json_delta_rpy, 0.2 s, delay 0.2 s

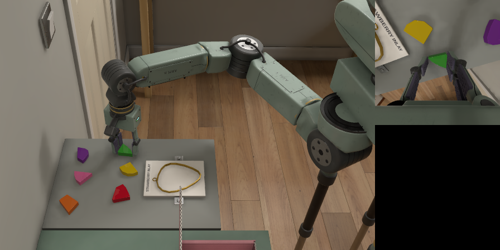R 701 -265 27, 0 0 -100, 83 -56 0, 42. Base. Camera 763 620 942, -19 -70 -69, -97 24 2

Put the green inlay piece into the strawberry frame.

{"arm": {"position": {"x": -0.9, "y": 0.5, "z": 8.2}, "rotation": {"roll": 0.0, "pitch": 0.0, "yaw": 1.0}, "grip": 0.30}}
